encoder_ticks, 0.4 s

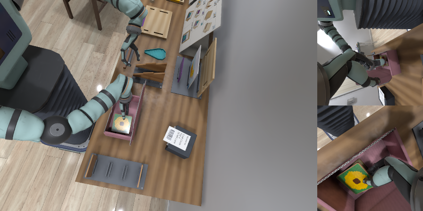R joints 65 9 -69 62 83 -108 4, 470 -32 42, 16 -75 -64, 0 64 -77, 7, tips 12 29 105, 17 48 105, 4 49 105. L joints 36 58 -29 102 133 -79 -92, 461 185 203, 51 -43 -74, 64 77 0, 39, tips 12 -14 104, 18 -65 105, 4 -65 105. Torso joints 311. Base. Camera 578 -283 840, 6 40 -91, 97 19 14
2783,2146,1258,2758,2992,818,2088,7,12,29,105,17,48,105,4,49,105,2454,2713,1719,3203,3562,1146,1001,39,12,-14,104,18,-65,105,4,-65,105,311,0,0,2048

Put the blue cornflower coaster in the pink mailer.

2777,2157,1283,2787,2989,856,2074,28,13,19,105,17,60,105,4,60,105,2454,2713,1719,3203,3562,1146,1001,39,12,-13,104,18,-66,105,4,-66,105,311,0,0,2048
